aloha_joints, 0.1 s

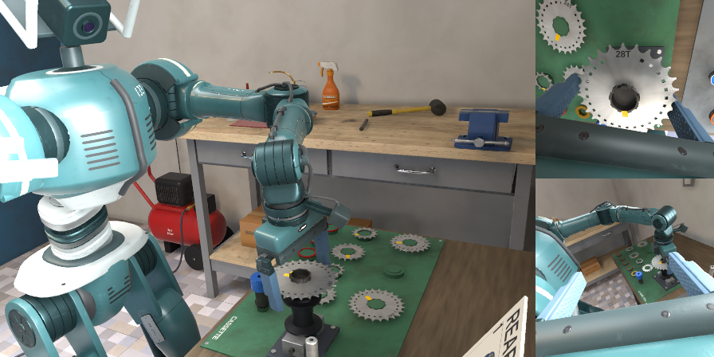R joints 13 43 53 128 -48 98 -13, 266 -289 389, 32 93 -19, 94 -34 -6, 110. L joints 88 0 -92 70 84 -95 -125, 489 -32 123, 4 16 -99, -25 -95 -16, 110. Torso joints 432. Base. Camera 792 -633 536, -47 82 -33, 88 48 -7
[1.537, 0.006, -1.609, 1.228, 1.461, -1.658, -2.180, 1.00, 0.222, 0.744, 0.922, 2.236, -0.836, 1.711, -0.219, 1.00, 0.432, 0.000, 0.000, 0.000]

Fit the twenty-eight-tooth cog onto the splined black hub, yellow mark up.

[1.530, 0.005, -1.613, 1.227, 1.455, -1.652, -2.180, 0.95, 0.222, 0.744, 0.922, 2.236, -0.836, 1.711, -0.218, 1.00, 0.433, 0.000, 0.000, 0.000]
